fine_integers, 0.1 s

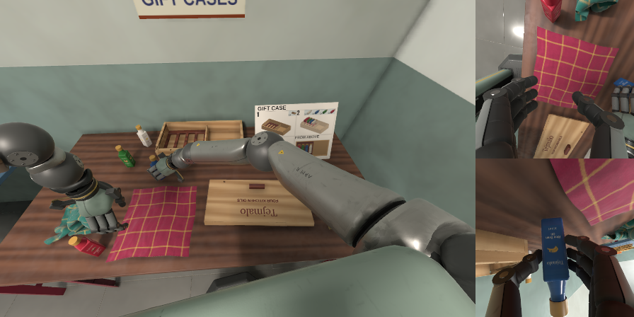R 677 248 882, 41 62 -66, -77 63 12, 32, tips 0 -25 144, 23 24 146, 0 24 146, -23 24 146. L 410 302 1015, -1 0 -100, 100 -1 -1, 56, tips 0 38 145, 23 -36 146, 0 -36 146, -23 -36 146. Base. Head -12 50. Camera 131 -13 1533, 63 -14 -77, -21 -98 0
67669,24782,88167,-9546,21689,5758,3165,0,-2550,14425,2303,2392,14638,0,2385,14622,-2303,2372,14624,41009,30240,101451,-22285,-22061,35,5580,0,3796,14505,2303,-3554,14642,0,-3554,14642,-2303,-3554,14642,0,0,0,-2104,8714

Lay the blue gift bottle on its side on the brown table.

67535,24208,89634,-7910,22956,6243,1694,0,-833,13886,2303,1436,14389,0,1439,14382,-2303,1450,14395,40988,30255,101456,-22286,-22061,36,5530,0,3799,14517,2303,-3592,14647,0,-3591,14647,-2303,-3591,14647,0,-1,0,-2097,8707
